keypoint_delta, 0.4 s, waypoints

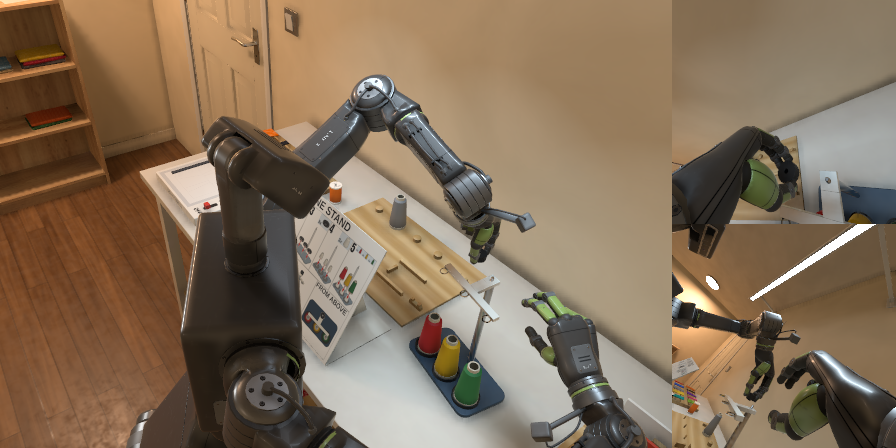R 350 697 650, -22 37 90, -8 -93 36, 38, tips 15 20 124, 23 73 126, 6 73 125, -10 40 66, -21 39 60. L 303 721 846, -1 100 0, -57 -1 -82, 22, tips 15 -29 124, 24 -66 126, 7 -65 125, -10 -43 56, -22 -41 51. Base. Camera 1008, 2 61 79, 100 -2 0

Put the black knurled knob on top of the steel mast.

R503535523459495489452494484t500500500i500501500m500500501r500500500l500500500 L518488450505500515497501482t503481495i498511497m500507497r500500500l501501501 B500500500
